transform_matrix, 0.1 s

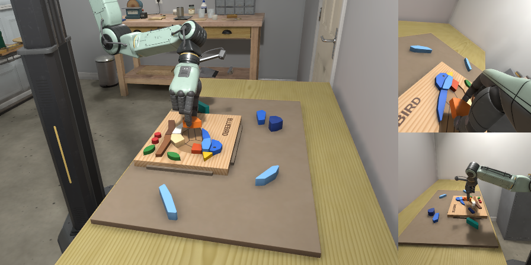R 413 -392 97, 0 -3 -100, -34 -94 3, 22, tips 20 27 149, 20 82 150, 8 53 76, -13 51 68. Base. Camera 390 -1269 509, 5 88 -47, 100 -7 -4
matrix: 0.942 -0.336 -0.003 0.413 -0.336 -0.941 -0.030 -0.392 0.007 0.030 -1.000 0.097; gripper: 0.022; thumb: 0.020 0.027 0.149; index: 0.020 0.082 0.150; middle: 0.008 0.053 0.076; ring: -0.013 0.051 0.068
base: 0.000 0.000 0.000

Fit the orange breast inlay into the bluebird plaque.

matrix: 0.878 -0.479 -0.016 0.407 -0.479 -0.877 -0.025 -0.412 -0.002 0.030 -1.000 0.098; gripper: 0.006; thumb: 0.020 0.038 0.147; index: 0.022 0.071 0.148; middle: 0.008 0.053 0.077
